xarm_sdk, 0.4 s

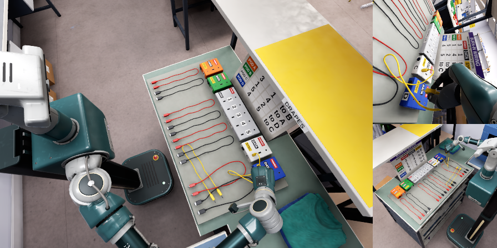R 609 -324 972, 49 -8 -87, 24 97 5, 1, tips 16 35 125, 16 58 126, 7 45 64, -10 42 57, -22 42 52. Base. Camera 334 -294 1723, 9 37 -92, 93 -36 -5
arm.set_servo_cartesian([608.7, -323.8, 972.5, 176.9, 29.3, 164.6])
arm.set_gripper_position(12)
arm.move_thumb(16.0, 34.9, 124.6)
arm.move_index(15.8, 57.6, 125.8)
arm.move_middle(6.6, 45.0, 63.7)
arm.move_ring(-10.4, 42.4, 57.2)
arm.move_little(-21.5, 41.8, 52.0)
base.move(0.0, 0.0, 0.0)

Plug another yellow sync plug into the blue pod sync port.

arm.set_servo_cartesian([636.8, -337.0, 945.3, 177.8, 44.7, 175.5])
arm.set_gripper_position(0)
arm.move_thumb(16.7, 42.8, 122.5)
arm.move_index(16.9, 50.3, 123.2)
arm.move_middle(6.6, 45.0, 63.9)
arm.move_ring(-10.6, 42.2, 56.1)
arm.move_little(-21.3, 41.1, 51.4)
